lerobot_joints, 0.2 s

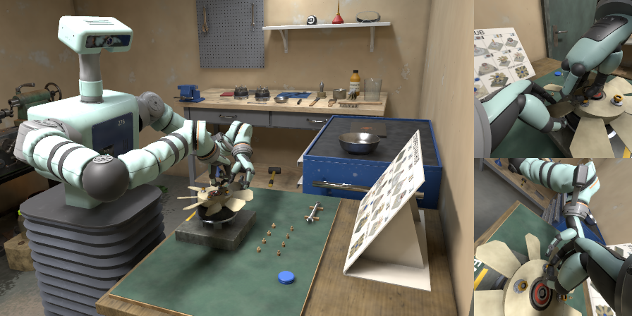R joints 84 42 -66 110 94 -70 38, 434 39 141, 0 -1 -100, 36 93 -1, 0, tips 15 30 90, 15 48 92, 6 37 54. L joints 38 42 -23 115 92 -78 63, 463 75 120, -26 -59 -76, -92 40 0, 18, tips 13 -18 104, 12 -61 105, 5 -36 58. Torso joints 245. Base. Camera 885 -912 583, -37 87 -32, 93 37 -4
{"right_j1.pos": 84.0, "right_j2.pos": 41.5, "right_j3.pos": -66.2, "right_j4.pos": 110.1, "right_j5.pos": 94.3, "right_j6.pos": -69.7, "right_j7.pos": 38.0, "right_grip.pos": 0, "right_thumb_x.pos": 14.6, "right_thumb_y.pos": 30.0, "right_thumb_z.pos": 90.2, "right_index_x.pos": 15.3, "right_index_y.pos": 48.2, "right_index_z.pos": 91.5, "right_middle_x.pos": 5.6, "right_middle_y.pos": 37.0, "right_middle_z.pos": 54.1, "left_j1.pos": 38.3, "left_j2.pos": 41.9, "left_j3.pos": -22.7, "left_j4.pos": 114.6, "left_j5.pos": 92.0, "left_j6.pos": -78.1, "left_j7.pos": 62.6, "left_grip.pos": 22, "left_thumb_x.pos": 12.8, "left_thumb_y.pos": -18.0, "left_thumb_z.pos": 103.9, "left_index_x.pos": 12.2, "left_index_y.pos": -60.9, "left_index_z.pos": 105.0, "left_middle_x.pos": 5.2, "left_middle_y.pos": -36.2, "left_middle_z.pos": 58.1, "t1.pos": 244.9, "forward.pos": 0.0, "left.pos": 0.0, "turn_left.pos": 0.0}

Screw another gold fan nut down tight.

{"right_j1.pos": 88.5, "right_j2.pos": 40.8, "right_j3.pos": -71.5, "right_j4.pos": 116.2, "right_j5.pos": 81.6, "right_j6.pos": -78.6, "right_j7.pos": 76.5, "right_grip.pos": 0, "right_thumb_x.pos": 15.1, "right_thumb_y.pos": 35.2, "right_thumb_z.pos": 87.9, "right_index_x.pos": 16.4, "right_index_y.pos": 42.2, "right_index_z.pos": 88.4, "right_middle_x.pos": 5.6, "right_middle_y.pos": 38.0, "right_middle_z.pos": 52.2, "left_j1.pos": 38.4, "left_j2.pos": 42.0, "left_j3.pos": -22.7, "left_j4.pos": 114.6, "left_j5.pos": 92.1, "left_j6.pos": -78.2, "left_j7.pos": 62.7, "left_grip.pos": 4, "left_thumb_x.pos": 13.0, "left_thumb_y.pos": -20.5, "left_thumb_z.pos": 103.7, "left_index_x.pos": 12.7, "left_index_y.pos": -56.7, "left_index_z.pos": 104.4, "left_middle_x.pos": 5.1, "left_middle_y.pos": -36.2, "left_middle_z.pos": 58.9, "t1.pos": 244.8, "forward.pos": 0.0, "left.pos": 0.0, "turn_left.pos": 0.0}
